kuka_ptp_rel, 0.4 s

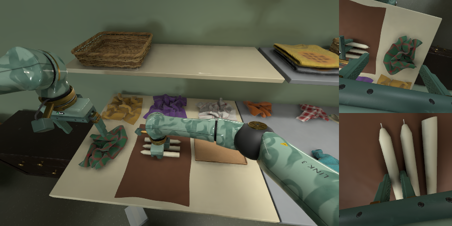R joints 72 -5 -98 68 97 -92 14, 423 80 838, 0 0 -100, 100 1 0, 22. L joints 107 71 -97 129 130 -110 93, 361 297 1065, 1 0 -100, 1 100 0, 110. Torso joints 368. Base. Head 6 46. Camera 136 8 1406, 69 7 -72, 10 -100 0

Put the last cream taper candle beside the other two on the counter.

R: PTP_REL {A1 -0.11, A2 -0.36, A3 0.37, A4 -1.72, A5 0.04, A6 0.21, A7 -1.50}
R: GRIP(17.9)
